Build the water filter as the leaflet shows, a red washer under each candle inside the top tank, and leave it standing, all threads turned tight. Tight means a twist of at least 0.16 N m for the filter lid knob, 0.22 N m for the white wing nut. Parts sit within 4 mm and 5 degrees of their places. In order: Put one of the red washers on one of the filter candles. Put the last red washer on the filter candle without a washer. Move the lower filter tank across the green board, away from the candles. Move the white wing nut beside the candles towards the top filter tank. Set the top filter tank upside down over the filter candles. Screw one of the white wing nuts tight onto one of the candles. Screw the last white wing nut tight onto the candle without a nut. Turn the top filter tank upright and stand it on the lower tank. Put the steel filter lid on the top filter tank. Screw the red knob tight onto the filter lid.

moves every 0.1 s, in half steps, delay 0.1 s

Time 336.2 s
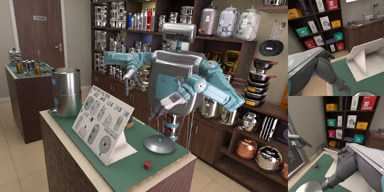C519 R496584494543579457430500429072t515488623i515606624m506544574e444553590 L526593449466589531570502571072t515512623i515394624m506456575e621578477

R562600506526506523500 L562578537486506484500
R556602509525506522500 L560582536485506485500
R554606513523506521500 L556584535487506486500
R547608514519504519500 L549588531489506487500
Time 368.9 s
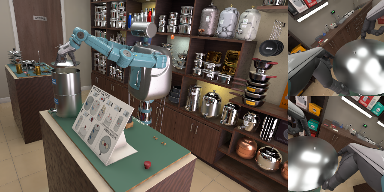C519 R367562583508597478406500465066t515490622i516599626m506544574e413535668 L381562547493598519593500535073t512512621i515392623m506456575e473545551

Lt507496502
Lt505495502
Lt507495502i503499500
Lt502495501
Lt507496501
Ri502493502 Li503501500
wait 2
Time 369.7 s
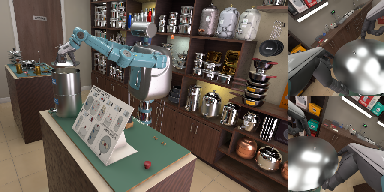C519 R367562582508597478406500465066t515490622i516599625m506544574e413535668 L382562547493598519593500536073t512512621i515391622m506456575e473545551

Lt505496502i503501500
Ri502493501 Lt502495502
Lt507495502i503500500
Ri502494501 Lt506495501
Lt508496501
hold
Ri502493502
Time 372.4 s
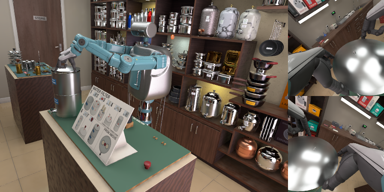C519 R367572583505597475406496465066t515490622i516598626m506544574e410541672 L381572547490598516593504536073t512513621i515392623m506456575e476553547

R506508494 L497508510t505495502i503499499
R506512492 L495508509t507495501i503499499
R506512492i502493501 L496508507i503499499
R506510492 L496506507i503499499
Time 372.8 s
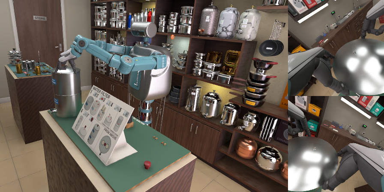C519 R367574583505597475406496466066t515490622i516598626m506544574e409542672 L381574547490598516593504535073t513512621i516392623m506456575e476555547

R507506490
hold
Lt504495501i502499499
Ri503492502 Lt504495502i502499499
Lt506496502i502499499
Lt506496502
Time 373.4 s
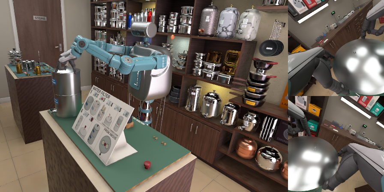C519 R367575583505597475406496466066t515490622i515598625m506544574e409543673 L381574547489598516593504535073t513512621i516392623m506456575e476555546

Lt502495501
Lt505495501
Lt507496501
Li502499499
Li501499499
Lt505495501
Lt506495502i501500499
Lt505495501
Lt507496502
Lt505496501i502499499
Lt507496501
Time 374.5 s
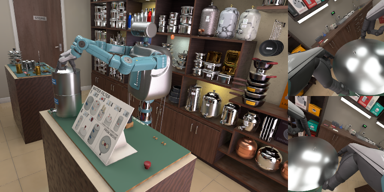C519 R367575583505597475406496466066t515490622i515598625m506544574e409543673 L381574547489598516594504535073t513513621i515392623m506456575e476555546

Lt505495501
hold
hold
Lt507496502i503499499
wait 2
Lt506495501i502499499
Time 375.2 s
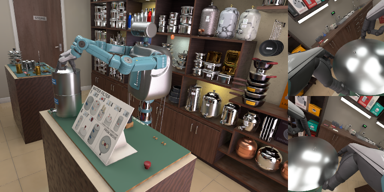C519 R367575583505597475406496466066t515490622i515598625m506544574e409543673 L381574547489598516594504535073t513513621i516392623m506456575e476555546

Lt504495501i502499499
Lt505495501i502499499
Lt502495501i502499499
Li502499499
Lt503495502
Lt507496502
Li503500499
Lt508496502
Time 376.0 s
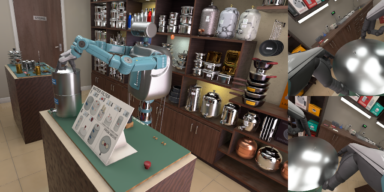C519 R367575583505597475406496466066t515490622i515598625m506544574e409543673 L381574547489598516593504535073t512512621i515392623m506456575e476555546

Lt502495501
Lt506495501i502499499
Lt502495501i502499499
Li502499499
R506502494 L498500504
R504498502 L503494495t508496501
R500488509501498498500 L506484485500504500500i502499499
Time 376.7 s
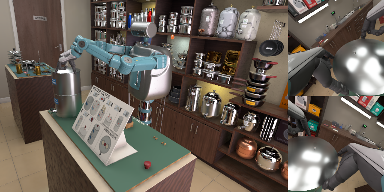C519 R367575583505597475406496465066t515490622i516598626m506544574e409543673 L381574547489598516593504535072t512512621i516392623m506456575e476555546

R499474515502498496500 L507468479t502496501i501499499
R498456517i501494501 L509454478499502497500i499498499
R498434512t499499501 L507450488t502500501i499499499
R500424504t497497501i498510498 L502456496t498503501
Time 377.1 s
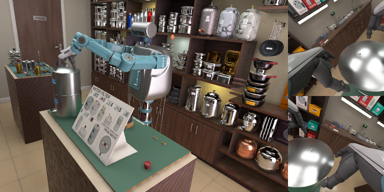C519 R367568586507597476407497465060t519492623i518591627m506544574e409540675 L383567543491598516594504533067t515508622i516395624m506456575e476551546

R506428497t497497500i498514497 L500476500t499504501
R509444491t498497500i498513497 Lt499503500i499497499
R507470495 Lt502502500
Rt499499500 Lt500501500
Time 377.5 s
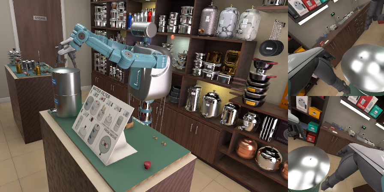C519 R368554585507597476407497464072t516488623i516605624m506544574e412532671 L383562543491598516594503533070t515512623i516397625m506456575e475546548

hold
R498500499
hold
hold
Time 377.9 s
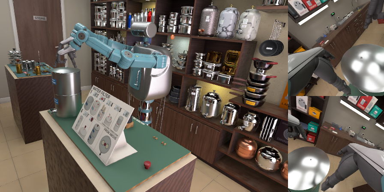C519 R368554585507597476407497464072t515488623i516606624m506544574e412532671 L383563543491598516594503533072t515513623i515394624m506456575e476546548

hold
Ri501500500m500500506
Ri504500500m499505525
Ri507500500m499530544
Ri505502500m501555542 L500498500
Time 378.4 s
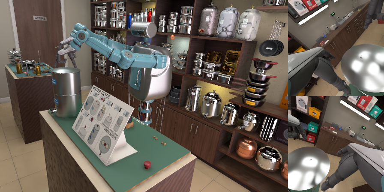C519 R368554585507597476407497464071t515488623i517604624m505543584e412532671 L383563543491598516594503533072t515513623i515394624m506456575e476547548

Rm503551523
Ri502504499m500534505
Rm500515499
Rm499507500
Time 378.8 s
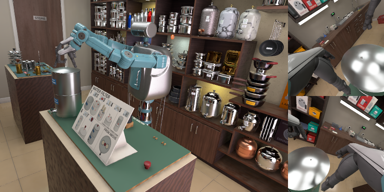C519 R368554585507597476407497464096t515488623i522605625m507600626e412532671 L383562543491598516594503533072t515513623i515394624m506456575e475546548

hold
hold
B500501502
B499508512
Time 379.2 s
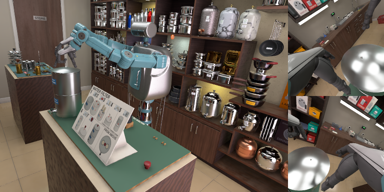C519 R368554585507597476407497464096t515488623i524606624m506607625e412532671 L383562543491598516594503533072t515513623i515394624m506456575e475546548

B498519529
B496529546
B495536557
B495539562
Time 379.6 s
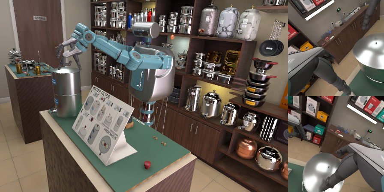C519 R381554562509597476411498455096t515488623i524606624m506607625e416532656 L400562522490598515590503543072t515513623i515394624m506456575e488546539

B495538560
L498500504 B495534553
B496526541
B498515524
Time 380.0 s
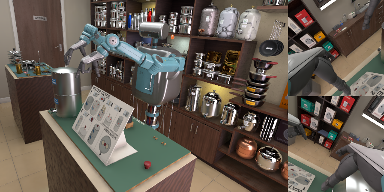C519 R410554527513597479420498440096t515488623i524606624m506607625e427532625 L435563490487598513581503558072t515513623i515394624m506456575e520546522

B500506510
B502507513
B504517529
B505529547
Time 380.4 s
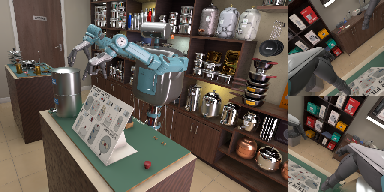C519 R417554519515597479423497436096t515488623i524606624m506607625e432532615 L445562483487598512578503562072t515513623i515394624m506456575e530546518

B506537558
B507540562
B506538560
B505532552
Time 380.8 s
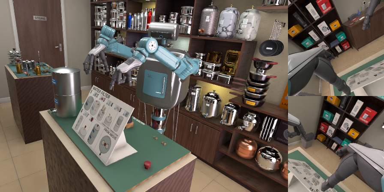C519 R451554485518597482436498423096t515488623i524606624m506607625e445532586 L484563455484598510566503575072t515513623i515394624m506456575e558546507

B504524539
B503514523
B502506511
B505507515
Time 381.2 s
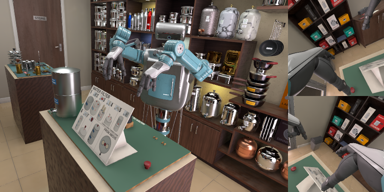C519 R473554469519597484444497417096t515488623i524606624m506607625e459532566 L509563443483598508558503582072t515513623i515394624m506456575e581546501

R496500503 B510517531
B514527548
B517534559
B518536563
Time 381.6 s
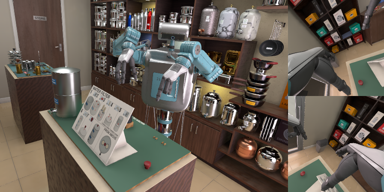C519 R493554454521597486454498411096t515488623i524606624m506607625e467532551 L533563431483598506548503588072t515513623i515394624m506456575e595546498

B517534559
B515528550
B510520535
B505510517
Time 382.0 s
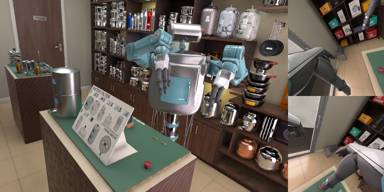C519 R531554433523597490469498405096t515488623i524606624m506607625e490532524 L574563418482598503533503594072t515513623i515394624m506456575e625546494

hold
hold
hold
hold
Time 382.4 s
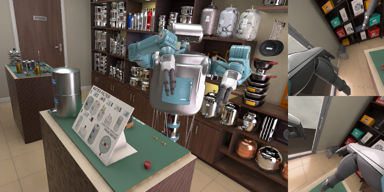C519 R533554432523597490471497404096t515488623i524606624m506607625e494532520 L576562418482598503532503595072t515513623i515394624m506456575e630546494

hold
hold
hold
hold
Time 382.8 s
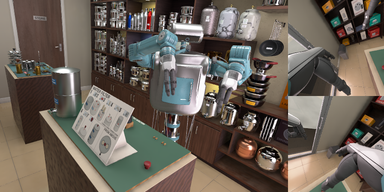C519 R534554432523597490471497404096t515488623i524606624m506607625e494532520 L577562418482598503531503595072t515513623i515394624m506456575e630546494

hold
R497526501501498503500t500509501i500496501m500496499
R492554502502498505500t500514502i500491502m500490500
R486588501502496508500t500515501i500486501m500488500
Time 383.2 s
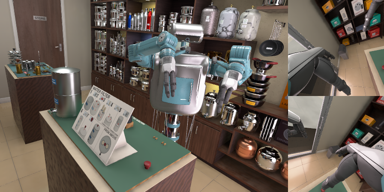C519 R534557432522597491472497404096t515493624i524603625m506604625e493533520 L577562418482598503531503595072t515513623i515394624m506456575e630546494

R482608500504494509500t500512500i500488500m500487500
R478622499505494512500t500511500i500491499m500488500
R475622500504494514500t500505500i500490500m500488500
R475620500505492512500t500504500i500495500m500495500
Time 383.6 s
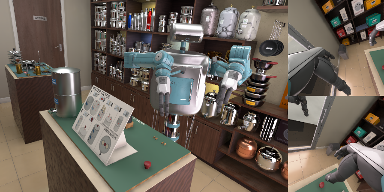C519 R529581432515599494475498403064t515509625i523588625m506588625e487542519 L577562417482598503531503595072t515513623i515394624m506456575e630546494

R471620498505492512500t500500499i501500500m501500500
R469620499505494512500t500511499i500497499m500497499
R467620498503494511500t500501500i500498500m500498500
R465618497503494511500t500509500i500494500m500494500
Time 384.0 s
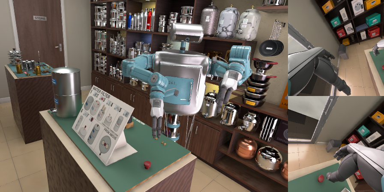C519 R523606432506600499481500402053t515515624i524583625m506583625e485554519 L577562417482598503531503595072t515513623i515394624m506456575e630546494

R465616497502496510500t500496500i500499500m500500501
R473598499501498507500
R482572500i500502500m500502500
R491538500
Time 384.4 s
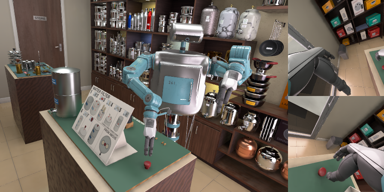C519 R516629432500600500483500401054t515513624i524581625m506582626e486565520 L577562417482598503531503595072t515513623i515394624m506456575e630546494

hold
R498500499
hold
R500500500
